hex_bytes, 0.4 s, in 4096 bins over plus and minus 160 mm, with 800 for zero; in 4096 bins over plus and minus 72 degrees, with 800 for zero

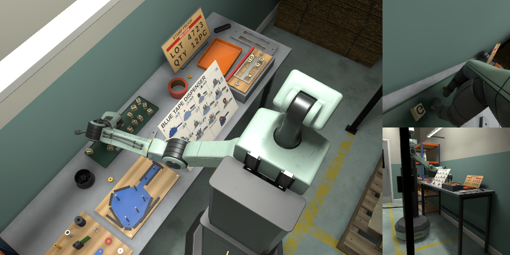R -400 1391 784, 0 100 2, 15 -2 99, 11, tips 19 35 148, 21 78 150, 8 52 89, -13 48 79. Base. Camera 2296, -2 87 50, 100 2 0

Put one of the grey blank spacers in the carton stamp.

8247FA8DC7F3803801E7D800800800800800800800800800800800800800800800
